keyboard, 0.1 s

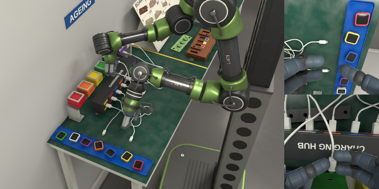R -138 1190 1290, 6 100 -3, -29 -1 -96, 5, tips 0 -11 129, 12 11 130, -12 12 131. L -49 1135 932, -7 100 3, -41 0 -91, 22, tips 0 20 129, 12 -19 130, -12 -19 130. Base. Camera 1292, 0 72 69, 100 0 0

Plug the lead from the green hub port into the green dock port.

R> f1 x5
